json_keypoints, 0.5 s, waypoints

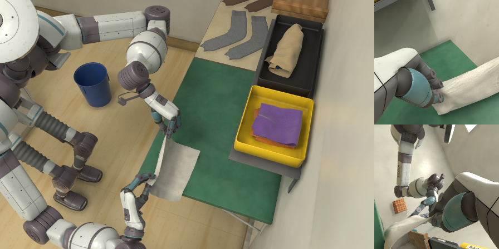R 679 -150 905, 26 96 -13, -61 26 75, 0, tips 19 52 153, 32 63 155, 6 65 154. L 675 48 922, 12 -18 -98, -99 1 -13, 0, tips 23 -49 154, 34 -64 155, 7 -58 154. Base. Camera 962 -535 1918, -19 53 -83, 95 32 -1
{"right": {"points": [648.5, -264.8, 920.9, 685.4, -152.5, 898.0, 673.2, -147.2, 912.9], "thumb": [19.2, 52.1, 153.2], "index": [31.6, 63.4, 155.0], "middle": [6.1, 64.7, 154.2]}, "left": {"points": [660.3, 70.2, 1038.7, 665.3, 48.3, 920.4, 685.2, 48.1, 923.0], "thumb": [22.9, -49.2, 154.2], "index": [34.0, -63.9, 155.5], "middle": [6.6, -58.5, 153.6]}, "base": [0.0, 0.0, 0.000]}

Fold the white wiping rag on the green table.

{"right": {"points": [678.5, -265.6, 917.2, 711.7, -153.2, 889.6, 701.8, -148.0, 906.2], "thumb": [24.4, 79.2, 141.8], "index": [28.8, 45.6, 146.5], "middle": [6.7, 56.9, 150.4]}, "left": {"points": [699.9, 69.8, 1033.8, 694.2, 48.1, 915.4, 714.4, 47.8, 916.3], "thumb": [24.0, -78.2, 142.3], "index": [28.1, -42.5, 146.5], "middle": [7.0, -51.8, 150.1]}, "base": [-0.1, 0.0, 0.000]}
